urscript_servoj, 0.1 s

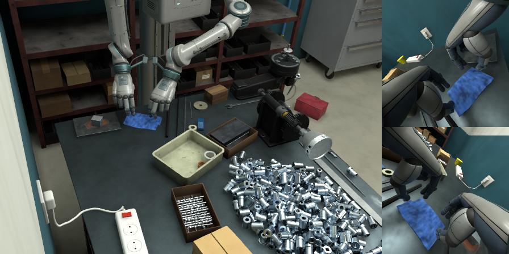R joints 145 33 -34 137 -31 48 -12, 350 -401 56, 6 5 -100, 88 -48 3, 31, tips 15 24 122, 24 70 123, 6 70 122, -9 31 79, -18 32 70. L joints 73 -15 79 67 45 50 -156, 412 -328 55, -7 -6 -100, -52 86 -2, 31, tips 15 -24 122, 23 -70 123, 6 -70 123, -9 -32 78, -18 -32 70. Torso joints 832. Camera 1434 -964 932, -62 49 -62, 58 81 6
servoj([2.5285, 0.5832, -0.6003, 2.3923, -0.5483, 0.8452, -0.2015]) # right
rq_move(171) # right
set_thumb([0.015, 0.024, 0.122]) # right
set_index([0.024, 0.070, 0.123]) # right
set_middle([0.006, 0.070, 0.122]) # right
set_ring([-0.009, 0.031, 0.079]) # right
set_little([-0.018, 0.032, 0.070]) # right
servoj([1.2657, -0.2622, 1.3825, 1.1710, 0.7934, 0.8706, -2.7201]) # left
rq_move(170) # left
set_thumb([0.015, -0.024, 0.122]) # left
set_index([0.023, -0.070, 0.123]) # left
set_middle([0.006, -0.070, 0.123]) # left
set_ring([-0.009, -0.032, 0.078]) # left
set_little([-0.018, -0.032, 0.070]) # left
set_torso([0.832])

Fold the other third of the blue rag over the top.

servoj([2.5063, 0.5929, -0.5901, 2.3889, -0.5430, 0.8663, -0.2109]) # right
rq_move(175) # right
set_thumb([0.015, 0.027, 0.122]) # right
set_index([0.024, 0.071, 0.123]) # right
set_ring([-0.008, 0.031, 0.077]) # right
set_little([-0.018, 0.033, 0.071]) # right
servoj([1.2553, -0.2670, 1.3783, 1.1566, 0.8013, 0.8575, -2.7344]) # left
rq_move(175) # left
set_thumb([0.015, -0.026, 0.122]) # left
set_index([0.024, -0.071, 0.123]) # left
set_middle([0.006, -0.069, 0.123]) # left
set_ring([-0.009, -0.031, 0.078]) # left
set_little([-0.017, -0.032, 0.070]) # left
